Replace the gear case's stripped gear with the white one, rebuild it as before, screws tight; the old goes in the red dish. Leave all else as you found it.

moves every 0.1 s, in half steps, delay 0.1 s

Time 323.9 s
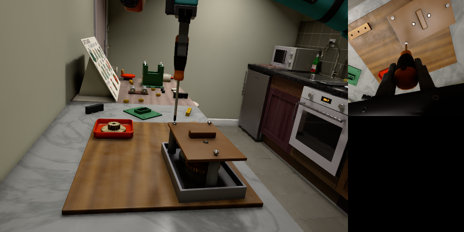C519 R506513401501600500507500400033

R502498500500362500500
R502496500500364500500
R502498500500364500500
R502498498500364500500
R502496498500364500500
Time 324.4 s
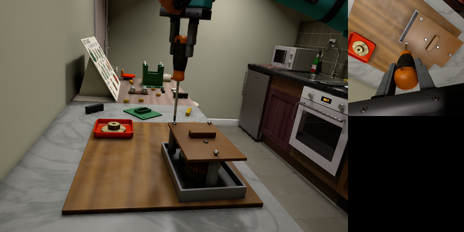C519 R506513401500600501588500452033

R502498498500364500500
R502498500502364500500
R502498500502364500500
R502498500502394500500
hold
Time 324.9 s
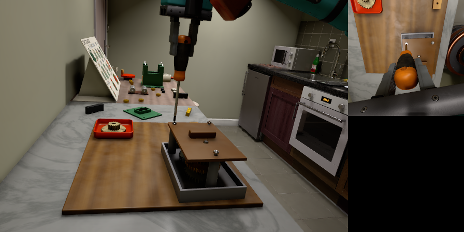C519 R506513401499600501588501548033

R502498498500476500500
hold
R502496498500498500500
hold
hold
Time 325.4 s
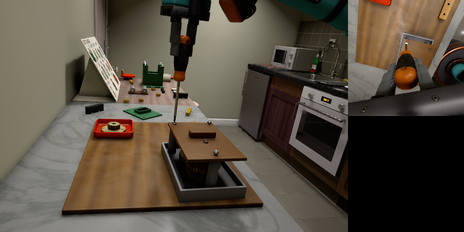C519 R505513401499600501578500563033

R504498500
R504502500
R504506500500506500500
R502508500500524500500
R502506500500564500500
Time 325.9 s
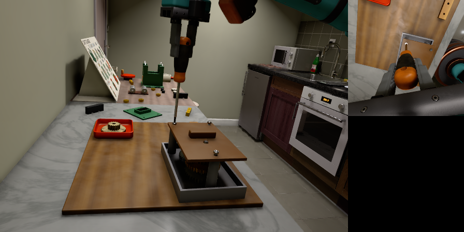C519 R506515401499600501579500562033

R502502500500604500500
R502502500500630500500
R502502500500640500500
R502502500500642500500
R502502500500642500500
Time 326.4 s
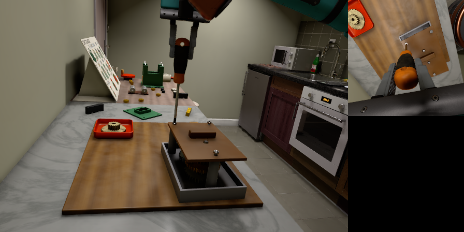C519 R506515401500600501599500487033

R502502500500642500500
R502502498500642500500
R504502498500644500500
R504502498500644500500
R504502498500642500500
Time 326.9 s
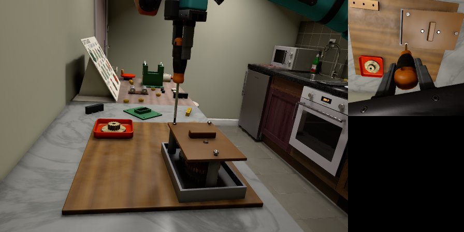C519 R506515401502600500539500408033

R502502498500642500500
R502502498500642500500
R502502498500642500500
R502502498500642500500
R502502498500642500500
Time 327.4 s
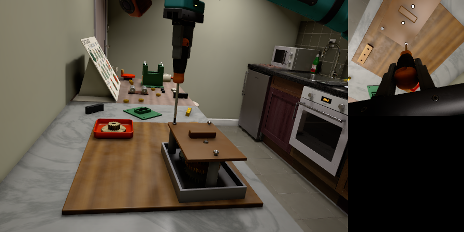C519 R506515401501600499440500420033

R502502498500644500500
R502502500500644500500
R500502500500644500500
R500502500500642500500
R500502500500642498500
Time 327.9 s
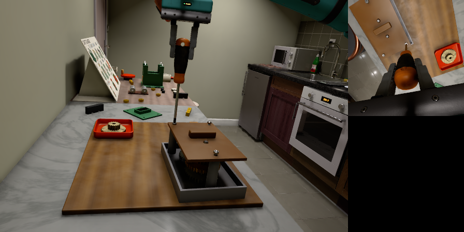C519 R506515401499600498401500512033

R500502500500642500500
R502500500500632500500
R502492500500592500500
R502484500500538500500
R502482500500466500500
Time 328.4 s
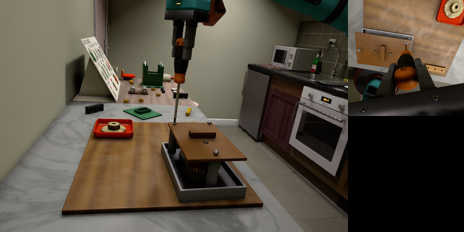C519 R505515401498600499447500585033

R502486500500412500500
R502494498500378500500
R502498498500368500500
R504496498500366502500
R504496500500364502500
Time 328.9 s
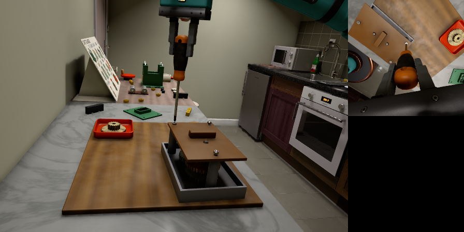C519 R505513401500600498405501532033

R504496500500364502500
R502498500500364502500
R504498498500364502500
R504496500500364502500
R504496500500362500500
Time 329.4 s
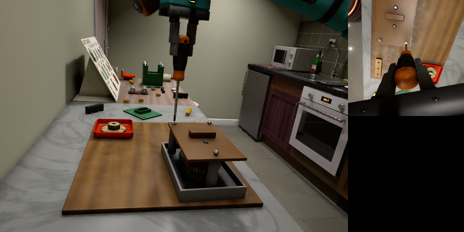C519 R505513401501600499422500437033

R502496500500362500500
R502498498500364500500
R502498498500364500500
R504498498500364500500
R502498500500364500500
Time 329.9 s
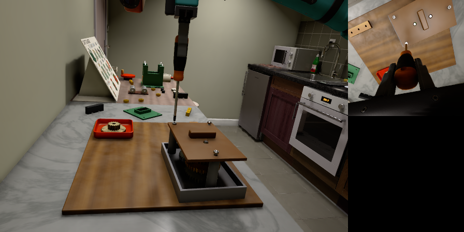C519 R506513401501600501511500401033

R502498500500364500500
R502496500500364500500
R502496500500364498500
R502496500500364498500
R502498500500364498500
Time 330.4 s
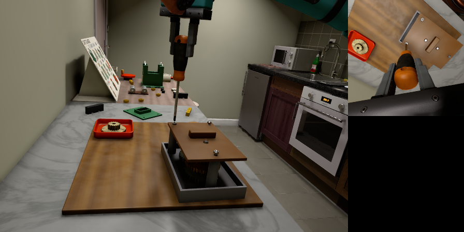C519 R506513401500600502590500456033

R502498500500364500500
R502498498500364500500
R502498498500368500500
R502498498500402500500
hold
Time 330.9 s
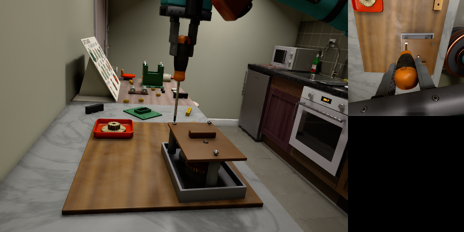C519 R505514401499600501586500551033

hold
R502498500502496500500
hold
hold
hold
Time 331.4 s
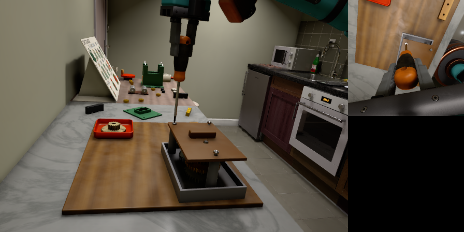C519 R505514401499600502578500563033

hold
R504500498
R504506498500504500500
R502512498500516500500
R502510500500552500500
R502504500500590500500
R502504500500618500500
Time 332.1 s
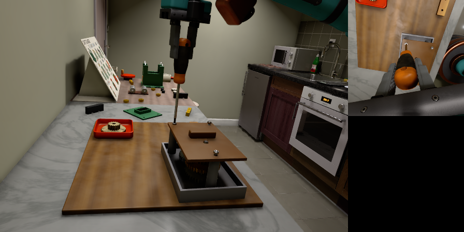C519 R506515401499600502587500549033

R502504500500630500500
R502504500500632500500
R502504500500632500500
R502504500500632500500
R502504500500626500500
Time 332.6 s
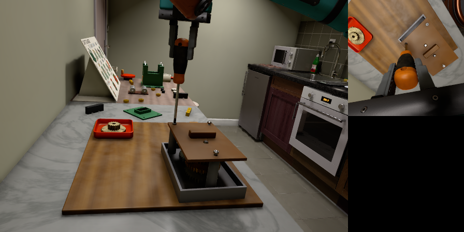C519 R506515401501600502591500459033

R502504500500590500500
hold
hold
hold
hold
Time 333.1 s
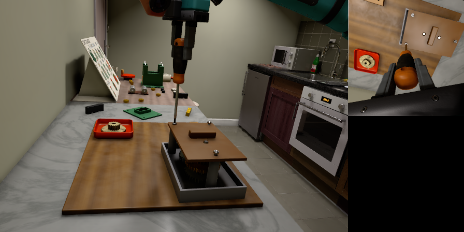C519 R506515401501600501562500421033

R502504500500540500500
R502504500500578500500
R502504500500608500500
R502504498500608500500
R502504498502578500500
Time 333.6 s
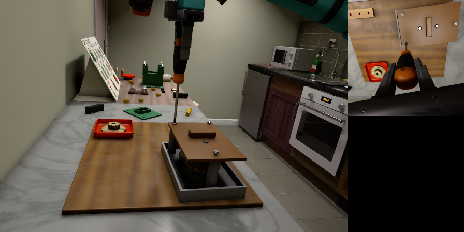C519 R506515401502600500523499403033

R502502498502542500500
hold
hold
hold
R502502500500546500500
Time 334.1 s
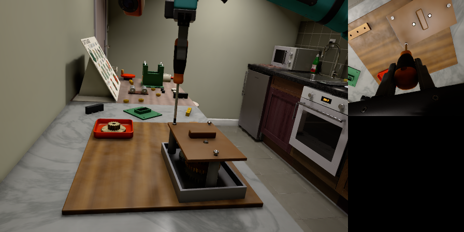C519 R506515401502600500497500400033

R502502500500594500500
R502502500500630500500
R502502500500632500500
R502502498502596500500
R502502498502554500500
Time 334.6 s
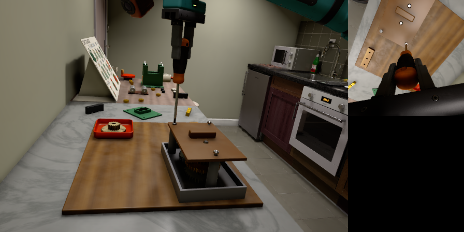C519 R506515401501600498434500425033

hold
hold
hold
hold
R502502500500528500500
R502502500500554500500
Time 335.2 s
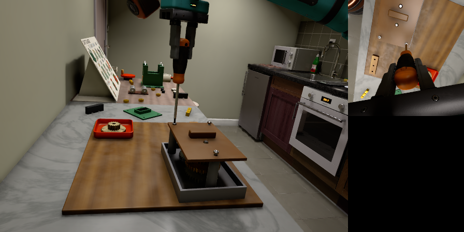C519 R506515401501600499424500435033

R502502500500574500500
R502502500500576500500
R502502500500556500500
R502502500500534500500
hold
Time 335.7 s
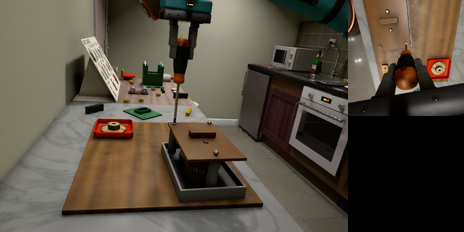C519 R506515401500600498405500470033

hold
hold
R502492500500498500500
R504478500500490500500
R510460501500472500500
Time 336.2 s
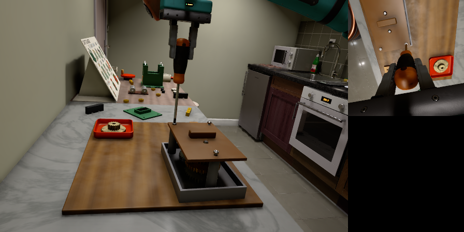C519 R505515401501600498403500474033

R518448502500450500500
R529456505500424500500
R537472506500400500500
R545484509500384500500
R547492509500376502500
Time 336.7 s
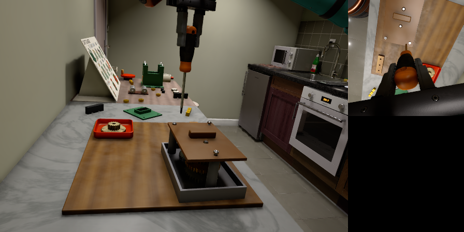C519 R510508402502600499427500432033

R545496509500372502500
R545498509500372500500
R545498507500370500500
R545496507500370500500
R545496507500370500500
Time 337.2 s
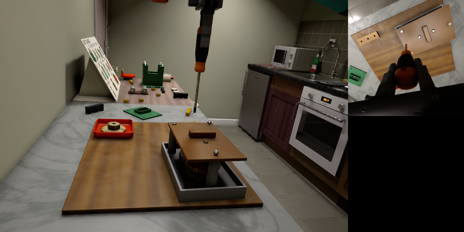C519 R519507404501600501512500401033

R545498507500374500500
R541504508500384498500
R537512506500398498500
R529520505500420500500
R521526504500442500500
